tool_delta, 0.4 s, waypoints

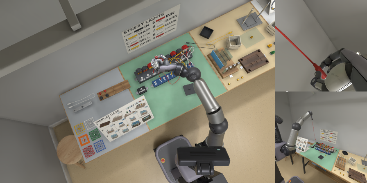R 3 891 425, -52 -7 85, -85 0 -52, 0, tips 16 30 89, 16 47 91, 5 38 53, -9 36 47. Base. Camera 1687, -9 96 27, 100 9 0

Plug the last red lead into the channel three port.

R500500500t503518490i504482486m500500500r500500500 B500500500
